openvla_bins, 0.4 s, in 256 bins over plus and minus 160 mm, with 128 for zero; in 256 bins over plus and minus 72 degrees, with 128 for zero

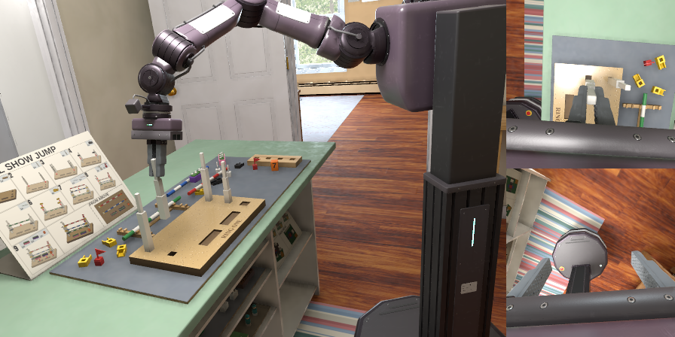R 582 -345 1557, 11 93 34, 98 -16 10, 110. L -222 7 969, -2 100 8, -90 -5 44, 9. Base. Camera 1379, -11 -93 -34

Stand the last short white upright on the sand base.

128 128 128 128 128 128 255 133 174 144 128 127 127 1 128 128 128
